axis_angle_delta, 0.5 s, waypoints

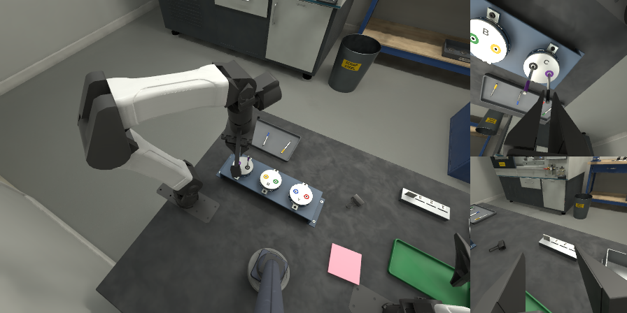R 283 -369 128, 80 53 -27, 58 -81 14, 75. L 219 212 113, 24 9 -97, -30 96 1, 14. Camera -99 36 633, 48 28 -83, 51 -86 0

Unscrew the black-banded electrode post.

right position: 0.0 0.0 0.0
left position: 0.1 -0.1 0.0; rotation: -0.01 0.01 -1.00 60.2
